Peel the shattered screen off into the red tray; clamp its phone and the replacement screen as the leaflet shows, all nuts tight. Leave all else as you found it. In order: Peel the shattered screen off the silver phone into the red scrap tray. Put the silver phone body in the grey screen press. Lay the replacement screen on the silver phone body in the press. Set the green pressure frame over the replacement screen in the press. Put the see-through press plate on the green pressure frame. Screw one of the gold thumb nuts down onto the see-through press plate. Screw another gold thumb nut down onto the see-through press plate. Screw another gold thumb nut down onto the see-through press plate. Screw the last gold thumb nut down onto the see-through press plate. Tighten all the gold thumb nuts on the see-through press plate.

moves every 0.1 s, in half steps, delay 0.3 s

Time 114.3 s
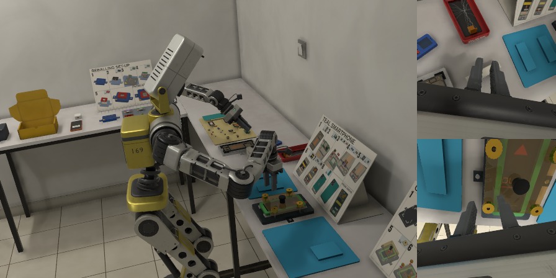C525 R538743646501600500568500427036e508696581 L528722749566570473463500407014e431673801

R489524496500384500500
R493522495500386500500
R498520499500384500500
R500518500500384500500
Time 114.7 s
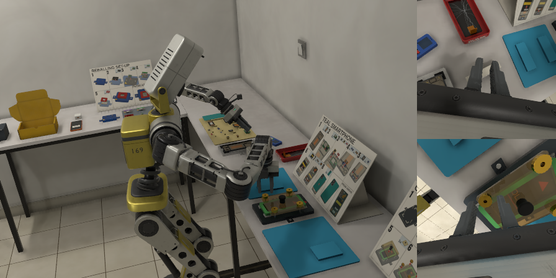C525 R534747644500600500600500506036e506695578 L528722749566570473463500407014e431673801

R500514500500392500500
R500510500500430500500
R500508500500470500500
hold
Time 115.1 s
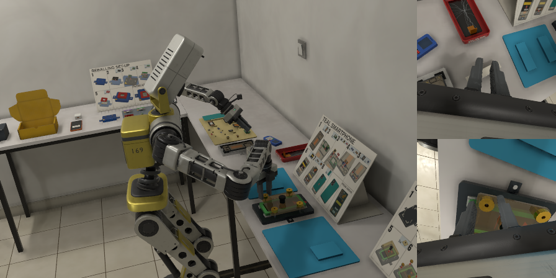C525 R534751644500600500562500579036e506694577 L528722749566570473463500407014e431673801

hold
hold
R500500500499500502480
hold
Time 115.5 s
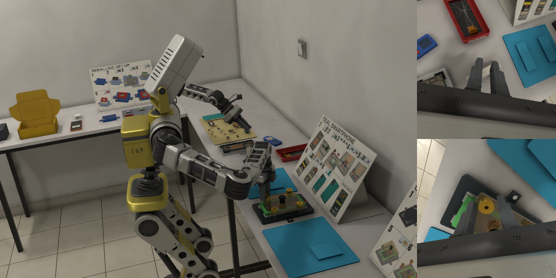C525 R534752644500600500551500586036e506694577 L528722749566570473463500407014e431673801

hold
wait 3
R500500500500550500500
R500500500500600500500
R500500500500618500500
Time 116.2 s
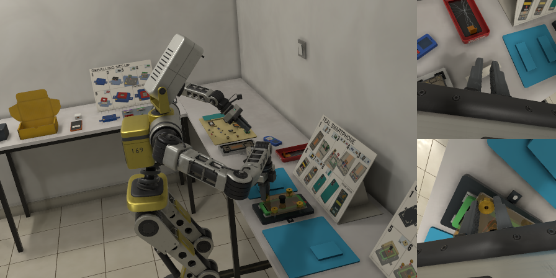C525 R534752644500600500551501586025e506694577 L528722749566570473463500407014e431673801

R500500500500618500500
R500500500500620500500
R500500500500620500500
R500500500498620499500
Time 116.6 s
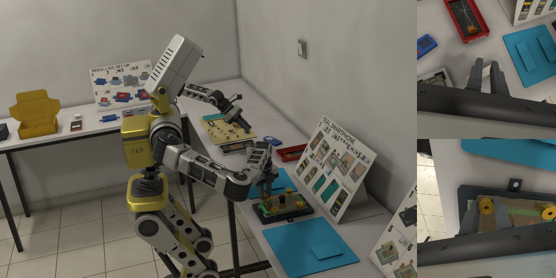C525 R534752644499600500594500535026e505697578 L528722749566570473463500407014e431673801

R500500500500620500500
R500500500500620500500
R498500499500620500500
R500500500500620500500
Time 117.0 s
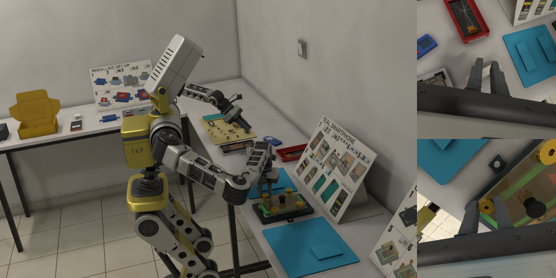C525 R534752644500600500586500449026e504700578 L528722749566570473463500407014e431673801

R500500500500620500500
R500500500500620500500
R500500500500618500500
R500500500502620501500
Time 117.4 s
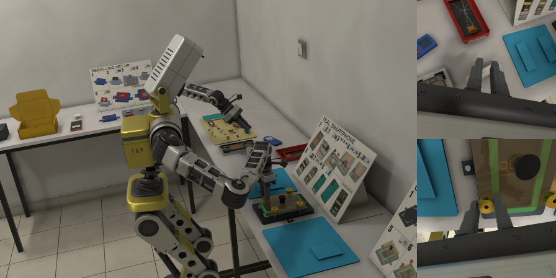C525 R534752644500600500514500401026e503704579 L528722749566570473463500407014e431673801

R500500500500620500500
R500500500500620500500
R500500500500612500500
R500502500500570500500
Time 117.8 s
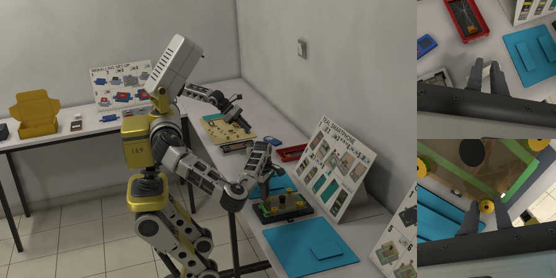C525 R534752644500600500432500426026e501709580 L528722749566570473463500407014e431673801

R500502500500526500500
hold
hold
R500502500500500500513
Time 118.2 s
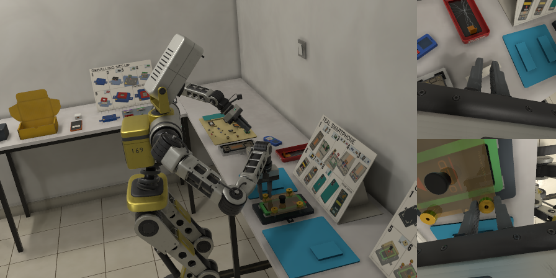C525 R534752644500600500402500482025e500712582 L528722749566570473463500407014e431673801

hold
R500500500
hold
hold
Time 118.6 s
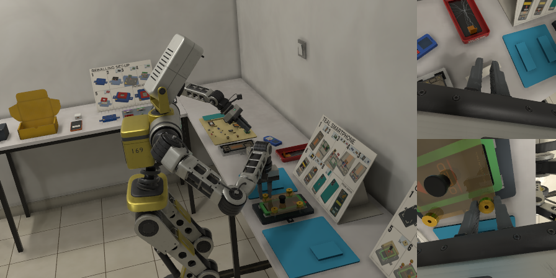C525 R534752644500600500402500482038e500712582 L528722749566570473463500407014e431673801

hold
R500490500500452500500
R500478500500402500500
R502464494500384500500
R505458483500384500500e514442476
R508466464500384500500e504440463
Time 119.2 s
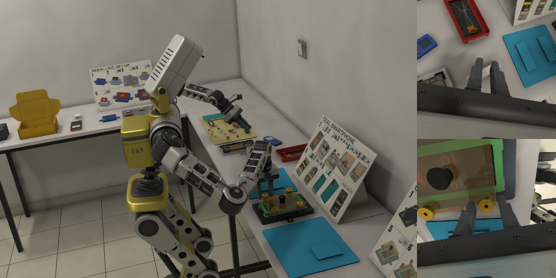C525 R534750644500600500414500449038e501709581 L528722749566570473463500407014e431673801

R512478449500384500500
R513490441500384500500
R514496439500384500500
R513502441499384502500
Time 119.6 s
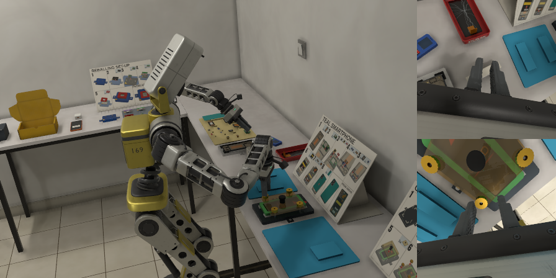C525 R535743637500600500484500401038e502698574 L528722749566570473463500407014e431673801

R515504448500384500500
R511512457500384500500
R508520464500384500500
R505526476500384500500
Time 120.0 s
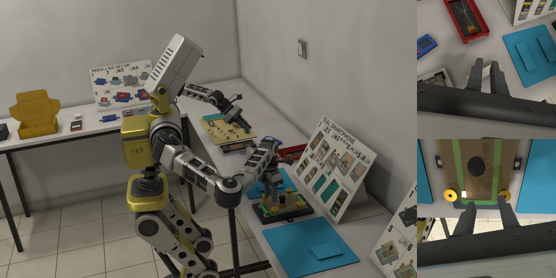C525 R538742624500600500565500424038e497693566 L528722749566570473463500407014e431673801

R505528487500384500500
R502528494500384500500
R501522498500388500500
R500516500501408498500
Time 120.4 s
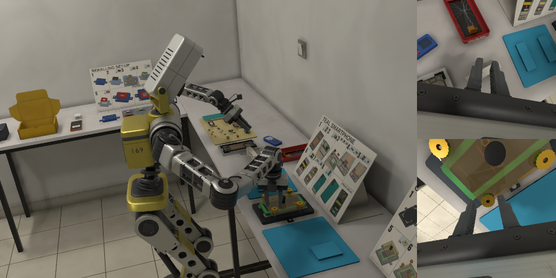C525 R540748619500600500600500500038e494693563 L528722749566570473463500407014e431673801

R500512500501434498500
R500508500500466500500
R500502500
R500498500500498500500
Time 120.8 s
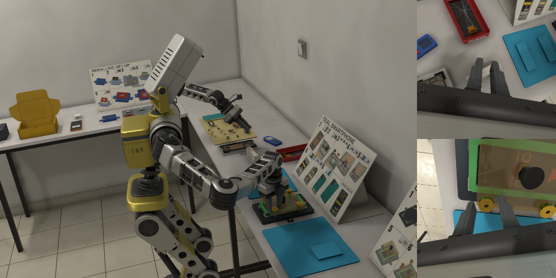C525 R540752619500600500577500564038e494693563 L528722749566570473463500407014e431673801

R500498500
hold
R500500500500500500478
hold
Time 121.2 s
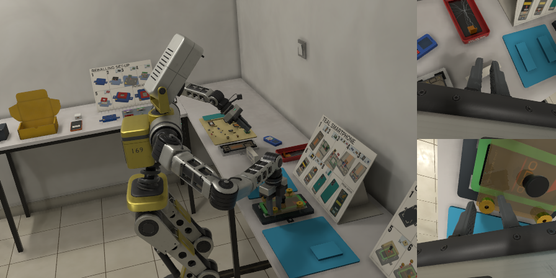C525 R540752619500600500574500568038e494693563 L528722749566570473463500407014e431673801

hold
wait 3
R500500500500550500500
R500500500500600500500
R500500500500618500500
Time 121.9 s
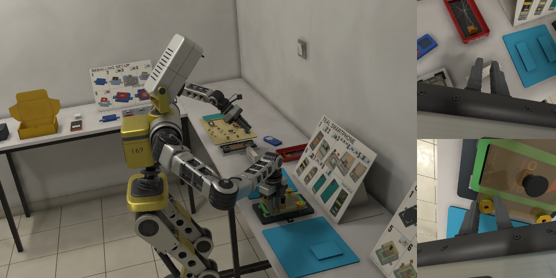C525 R540752619500600500574500568025e494693563 L528722749566570473463500407014e431673801

R500500500500618500500
R500500500500620500500
R500500500500620500500
R500500500500620500500
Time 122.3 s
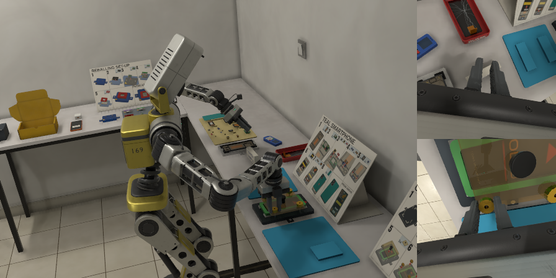C525 R540752619500600500600500506025e494695563 L528722749566570473463500407014e431673801

R500500500500620500500
R500500500500620500500
R500500500500620500500
R500500500500620500500
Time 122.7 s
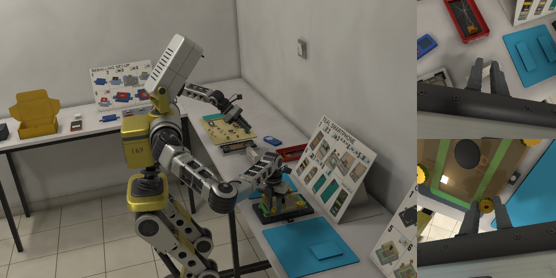C525 R540752619500600500568500426025e493697564 L528722749566570473463500407014e431673801

R500500500500620500500
R500500500500620500500
R500500500500620500500
R500500500500620500500
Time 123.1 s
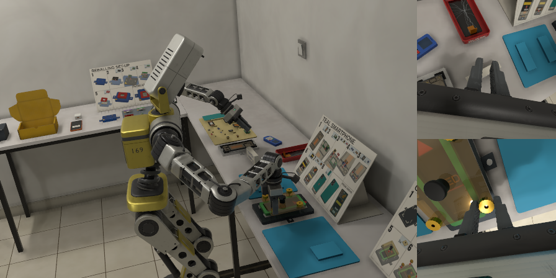C525 R540752619500600500485500401026e492700564 L528722749566570473463500407014e431673801

R500500500500620500500
R500502500500620500500
R500502500500612500500
R500500500500570500500
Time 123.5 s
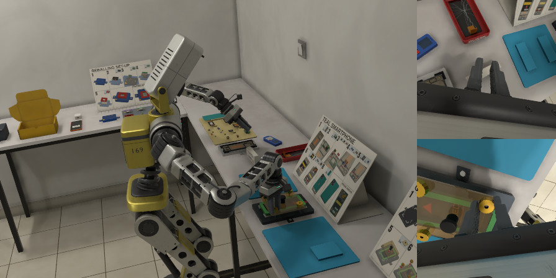C525 R540752619500600500414500449026e492703565 L528722749566570473463500407014e431673801

R500500500502526501500
hold
R500500500500502500500
hold
